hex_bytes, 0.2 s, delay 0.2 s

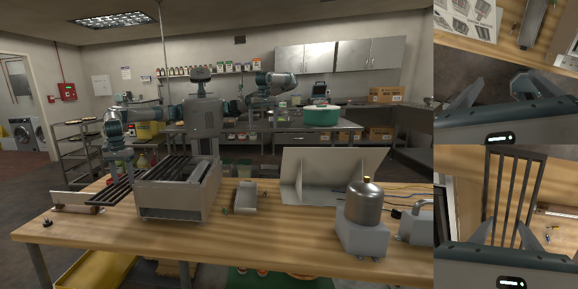R -453 415 897, 0 100 1, -98 0 20, 70. L 248 242 1161, 0 100 1, -98 1 -20, 128. Base. Camera 553, -2 27 96, 100 6 0

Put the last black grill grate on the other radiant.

7555B86F080080080087C800800800800800800000800800800
